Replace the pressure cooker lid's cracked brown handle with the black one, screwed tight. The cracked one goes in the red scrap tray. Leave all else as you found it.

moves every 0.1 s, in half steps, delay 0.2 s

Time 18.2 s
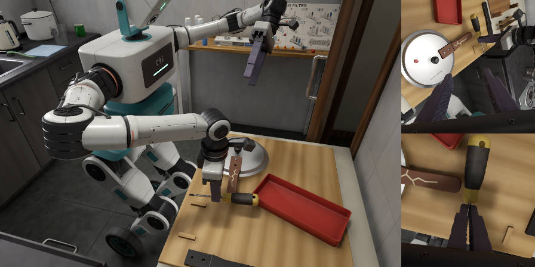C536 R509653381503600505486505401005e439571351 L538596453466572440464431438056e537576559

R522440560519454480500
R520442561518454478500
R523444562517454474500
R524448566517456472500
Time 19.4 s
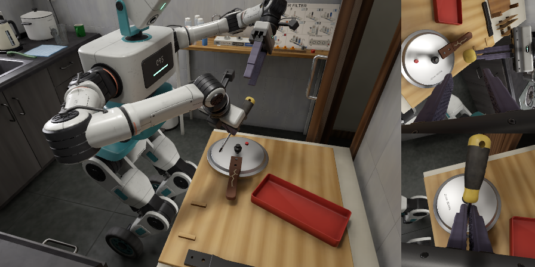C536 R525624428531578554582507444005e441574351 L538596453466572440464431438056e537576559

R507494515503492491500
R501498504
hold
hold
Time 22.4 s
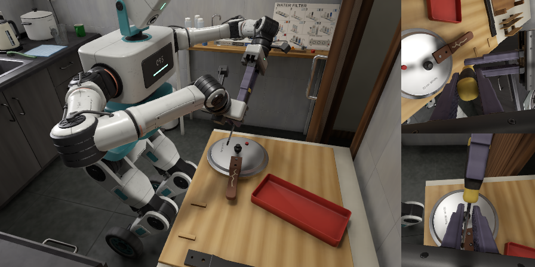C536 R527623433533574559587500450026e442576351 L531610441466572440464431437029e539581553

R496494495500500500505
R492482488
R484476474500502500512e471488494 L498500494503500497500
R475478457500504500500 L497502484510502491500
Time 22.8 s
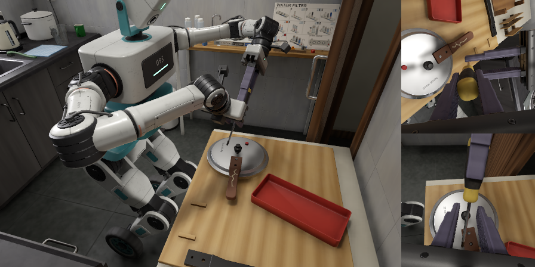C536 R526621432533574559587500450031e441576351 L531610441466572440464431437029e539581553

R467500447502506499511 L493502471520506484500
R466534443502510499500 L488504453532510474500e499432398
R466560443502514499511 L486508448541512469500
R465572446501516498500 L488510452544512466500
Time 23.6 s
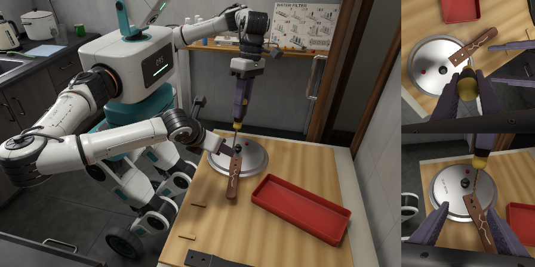C536 R513638411544571554577500437070e414585347 L528615427492599487437485424029e532560510

R499530498500506500500 L502510501514506492500
R502512499 L501504502505502496500
R500502500500500500500
R500500500
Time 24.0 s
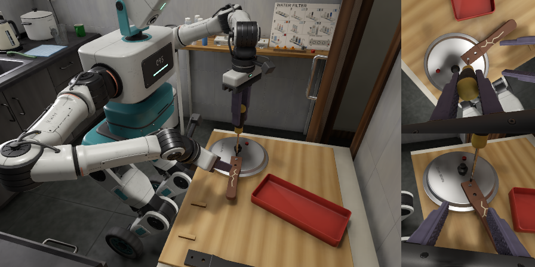C536 R513645409547571552574500433070e411587347 L529618427500600500433500426029e527559502

hold
hold
L500502500
L500504500
L500508500
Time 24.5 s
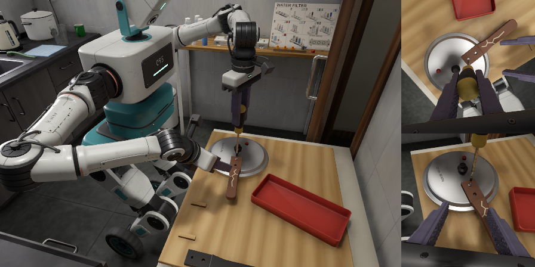C536 R513646409547571553574500433070e411587347 L529618427500600500433500426029e527559502

L500510500
L500510500
L500506500
L500504500
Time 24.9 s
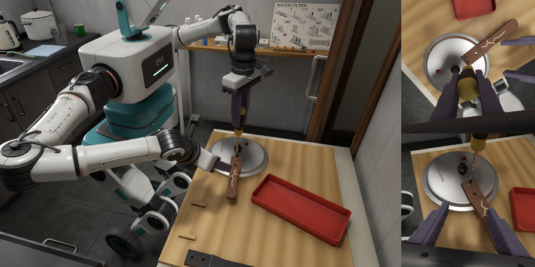C536 R513645409547571553574500433070e411587347 L529621427500600500433500426029e528560502

hold
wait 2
L498502501
L498506501
L500512500
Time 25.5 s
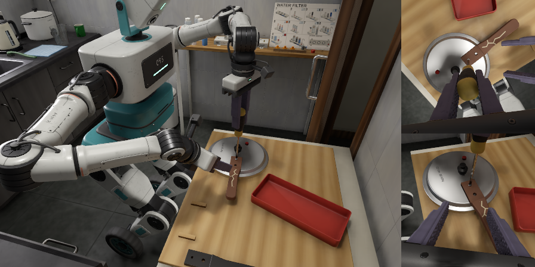C536 R513645409547571553574500433070e411587347 L529621427500600500433500426029e528560502

L499514498
L499518498501478502500
L500516500501440502500
L498516501500414500500
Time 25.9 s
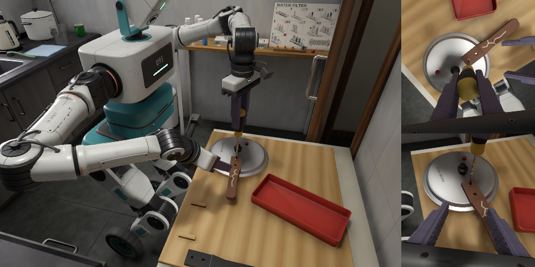C536 R513645409547571553574500433070e411587347 L529622427501600500435500424029e528561502

L498514501500406500500
L500514500499404502500
L500516500499404502500
L500516500500404500500
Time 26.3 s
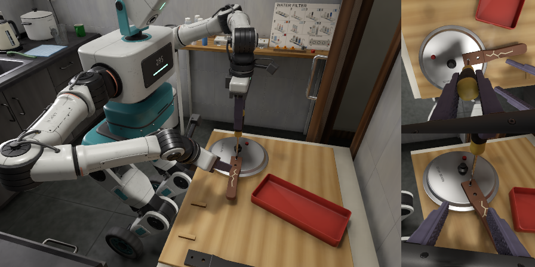C536 R512645409547571553574500433070e411587347 L528622427501600500491500400029e527558502

L498516499500404500500
L499514498500402500500
L499516498498402501500
L500516500498404501500
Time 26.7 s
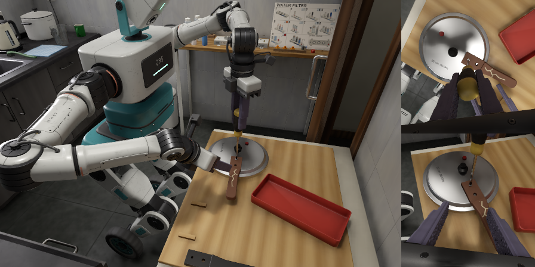C536 R512645409547571553574500433070e411587347 L528622427501600500559500419029e526556502

L499516498498404501500
L499516498498404501500
L499516498498404501500
L501516498498404501500
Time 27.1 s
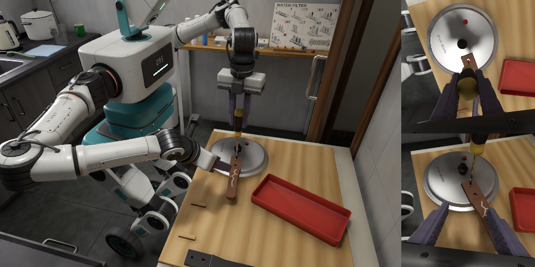C536 R512645409547571553574500433070e411587347 L528622427501600500598499478029e524553502

L501516498500404500500
L501516498500404500500
L501516498500402500500
L501516498498402501500
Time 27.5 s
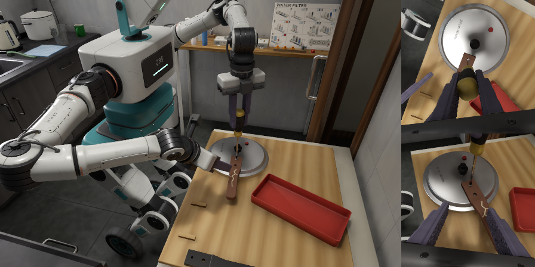C536 R512645409547571553574500433070e411587347 L528622427501600500588499547029e522550502

L501516498498404501500
L499516498499404498500
L499518498499404498500
L502516499500404500500
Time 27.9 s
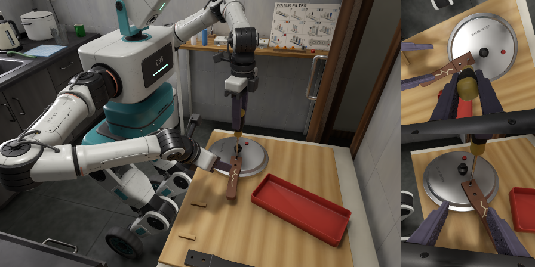C536 R513645409547571553574500433070e411587347 L528622427500600500535500594029e519547501

L502516499500404500500
L502516499500404500500
L500518500500404500500
L500516500500404500500
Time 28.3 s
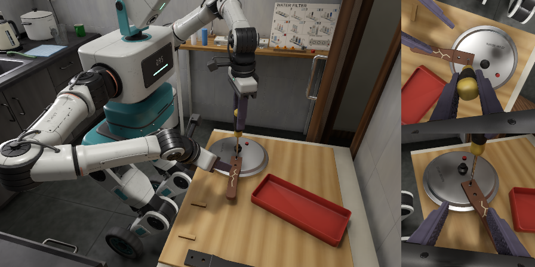C536 R513645409547571553574500433070e411587347 L528622427500600500465500594029e516543500

L500516500500404500500
L500518500500408500500
L500518500500440500500
L499518498500476500500
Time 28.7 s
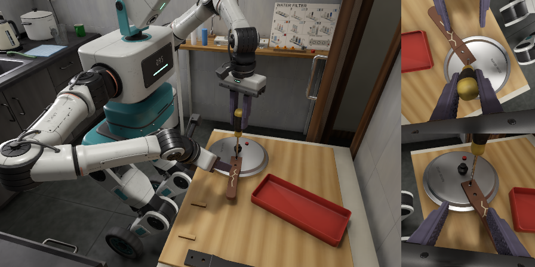C536 R512645409547571553574500433070e411587347 L528622427500600500412500548029e512540499

hold
hold
L500506500500500500500
L500496500
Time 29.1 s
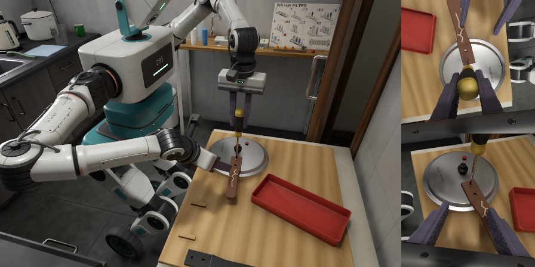C536 R512645409547571553574500433070e411587347 L528622427500600500405500531029e511539498

L500484500
L500474500
L500482500
L500494500
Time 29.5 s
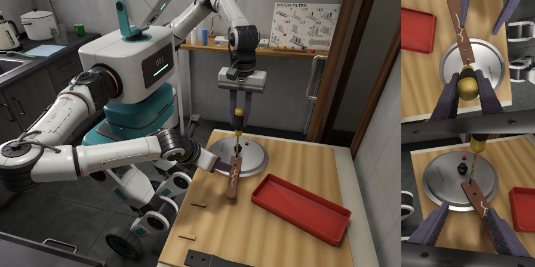C536 R513645409547571553574500433070e411587347 L528619427500600500405500531029e511539499

hold
hold
L500490500
L501478504
L506462521
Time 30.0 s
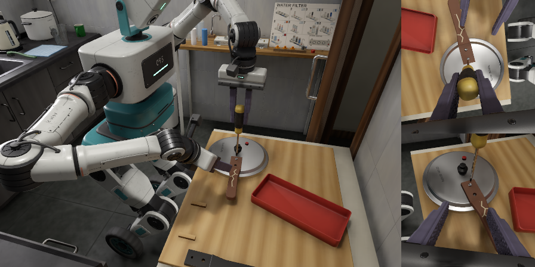C536 R513645409547571553574500433070e411587347 L528618427500600500405500531029e510538499

R500500500500502500496 L515452542498500499500
R506500507500506506500 L522452566497498497500
R512500513498512515486 L529458583497498497500
R521502523498522528500 L533472595498498499500
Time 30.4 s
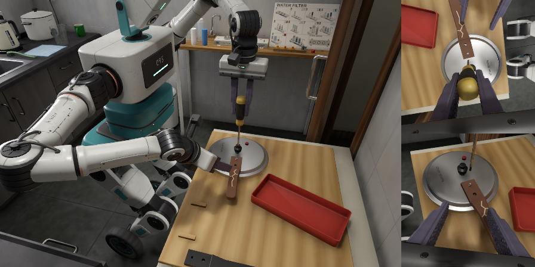C536 R513645409547571552574501432070e412587347 L531609433501600499405501531029e511532509

R528502531498532536490e593466505 L534486598498498499500
R534500536496538541500 L534492598498498499500
R534498536493540540489 L532492599498500499500e498490597
R534500538493542538500 L534492600497498497500e503504601
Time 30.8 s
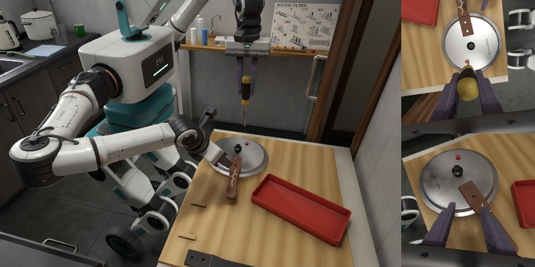C536 R518646415539581543558515420046e431580348 L538604454503600496404504529029e512527530

R532500536493546538493 L534492600497498497500e513522607
R529502533490546536500 L534492600498498499500e518538607
R525508526489546533500 L534492600498498499500e515548604
R515518516486548529500 L534494598497498497500e506550598
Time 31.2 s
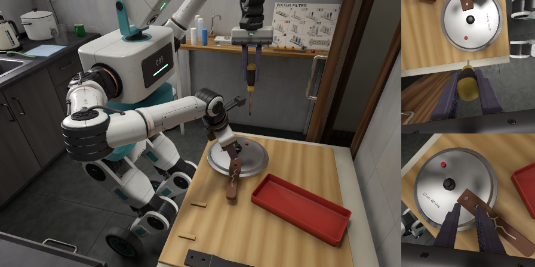C536 R525646423525593528524522405028e455571357 L545603476505600493404507528029e514531553

R509524510483548528500 L534494598497498497500e500554592
R504524507482548524500 L533492597498498499500e496554585
R504524505484544522500 L531494591498500499500
R503518503486534517500 L523494568498500499500
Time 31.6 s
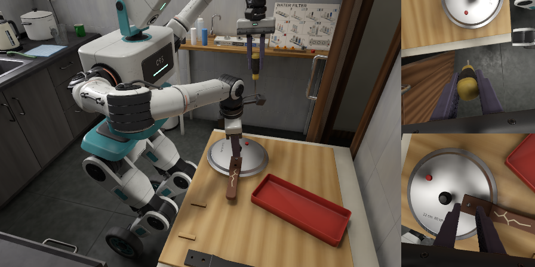C536 R528650426510599511485512402028e470566370 L552601497508599489404510526029e515543574

R501514502490522509500 L513496544
R500506500495510504500 L506496521e500516513
L504498505e503508503
R500500500500500500500
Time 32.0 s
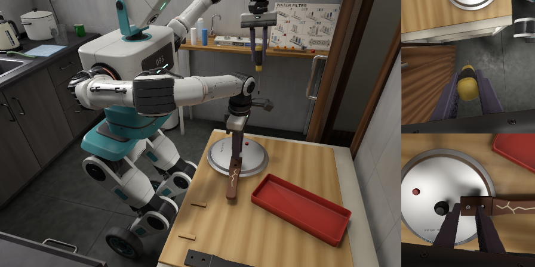C536 R529653427500600500463500407028e476566377 L557600511508599488404511526029e513549582

hold
hold
R500504500500500500497
R500510500500500500490
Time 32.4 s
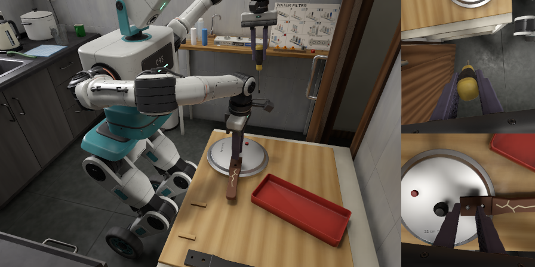C536 R529653427500600500463500407028e476566377 L557600511508599488404511526029e513549582

R500518500
R500522500500500500497
R500518500
R500512500
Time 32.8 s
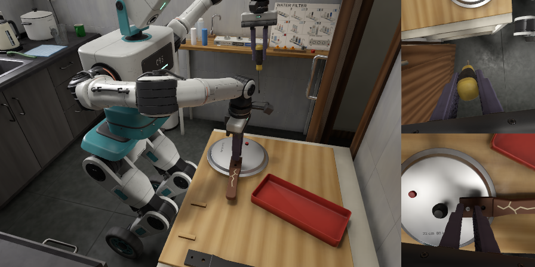C536 R529656427500600500463500407015e477567377 L557600511508599488404511526029e513549582

hold
hold
R500500500500500500485
hold
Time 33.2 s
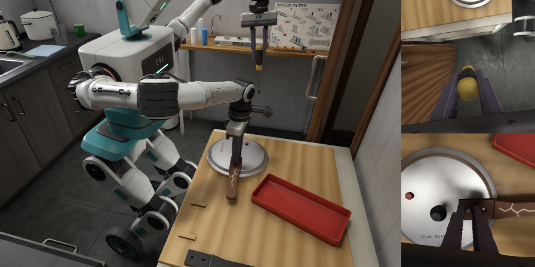C536 R529658427500600500463500407015e477568377 L557600511508599488404511526029e513549582

R500500500
hold
R500500500500492500500
R500500500500454500500
R500500500500414500500
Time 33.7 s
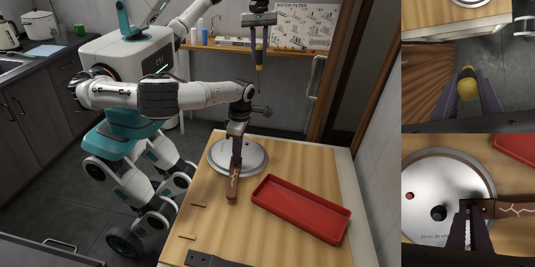C536 R529658427500600500463500407008e477568377 L557600511508599488404511526029e513549582

R500500500500396500500e499508496
R500500500500392500500
R500500500500390500500
R500500500500390500500
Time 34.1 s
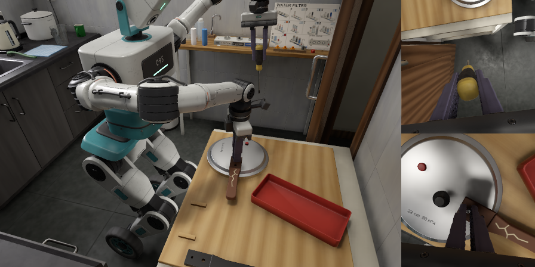C536 R529658427500600500535500406008e477571376 L557600511508599488404511526029e513549582

R500500500500390500500
R500500500500392500500e499508496
R500500500501392502500
R500500500501390502500
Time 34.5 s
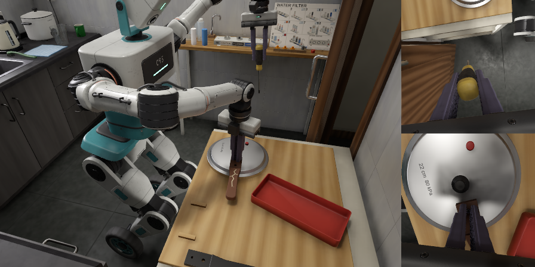C536 R529658427500600500592500462008e477573375 L557600511508599488404511526029e513549582

R500500500500390500500
R500500500500390500500e499504498
R500500500500390500500
R500500500500392500500
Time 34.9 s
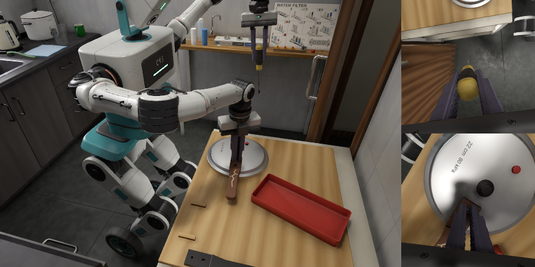C536 R529658427500600500591500542008e477575374 L557600511508599488404511526029e513549582

R500500500500392500500
R500500500500390500500
R500500500500390500500
R500500500500390500500e500502500
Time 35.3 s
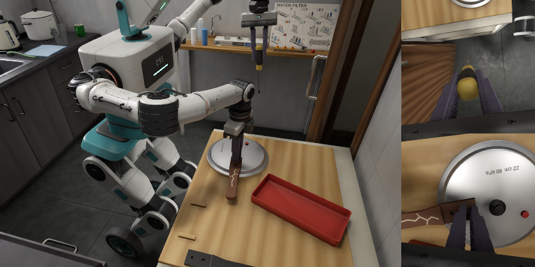C536 R528658427500600500531500595008e477578374 L557600511508599488404511526029e513549582

R500500500500390500500
R500500500500398500500
R500500500500436500500
hold
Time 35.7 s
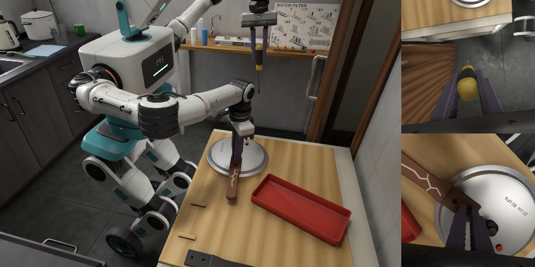C536 R528658427500600500453500588008e477579374 L557600511508599488404511526029e513549582

hold
hold
R500500500500500500510
R500500500500500500507
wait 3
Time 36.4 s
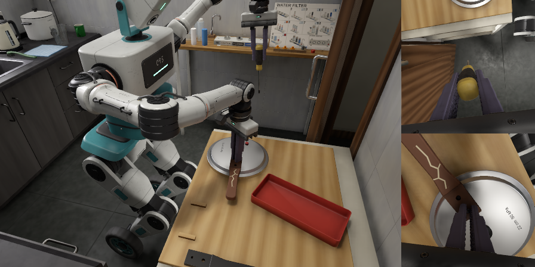C536 R528658427500600500445500583008e477579374 L557600511508599488404511526029e513549582

hold
R500500500500524500500
R500500500500568500500
R500500500500598500500e501490502
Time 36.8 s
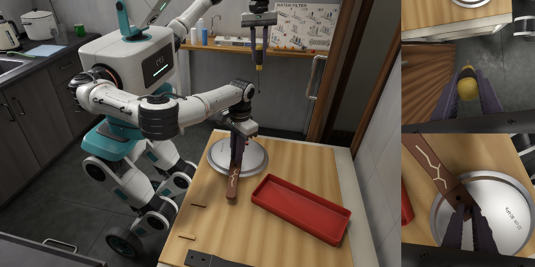C536 R529658427500600500447500585015e477579374 L557600511508599488404511526029e513549582

R500500500500608500500
R500500500500610500500
R500500500500610500500
R500500500500610500500e498488501
